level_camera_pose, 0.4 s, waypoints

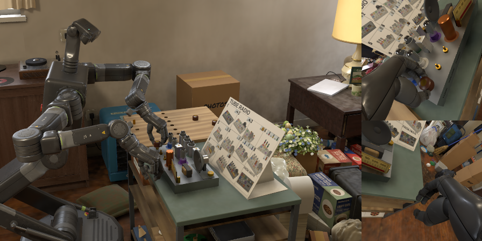R -103 873 1526, 5 100 -3, 99 -5 -11, 18, tips 15 30 124, 23 63 125, 6 63 126, -10 40 66, -22 39 59. L -97 933 1938, 5 100 -5, -94 6 35, 20, tips 16 -28 124, 25 -65 126, 6 -60 124, -10 -44 56, -22 -42 51. Base. Camera 1006, 0 39 92, 100 -1 0
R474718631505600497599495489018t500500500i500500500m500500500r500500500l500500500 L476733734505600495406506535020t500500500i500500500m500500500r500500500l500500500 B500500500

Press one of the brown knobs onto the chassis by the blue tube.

Ri500499500 L476736734505600495406506535003t505467486i495525490m500508496r500501500l501500500
